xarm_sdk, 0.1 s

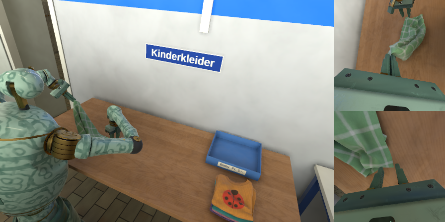R 480 -167 840, -7 1 -100, 97 -24 -7, 32. L 466 136 1062, 39 -50 -77, -87 8 -49, 2. Base. Camera -298 -842 1665, 80 33 -51, 41 -91 6
right.set_servo_cartesian([480.0, -167.3, 840.4, -175.8, 0.2, 76.2])
right.set_gripper_position(250)
left.set_servo_cartesian([466.4, 135.6, 1061.7, -147.8, -24.0, -109.3])
left.set_gripper_position(16)
base.move(0.0, 0.0, 0.0)

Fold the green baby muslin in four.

right.set_servo_cartesian([479.8, -164.5, 829.8, -175.9, 0.0, 76.2])
left.set_servo_cartesian([466.3, 135.5, 1061.8, -147.8, -24.1, -109.3])
left.set_gripper_position(0)
base.move(0.0, -0.1, 0.0)
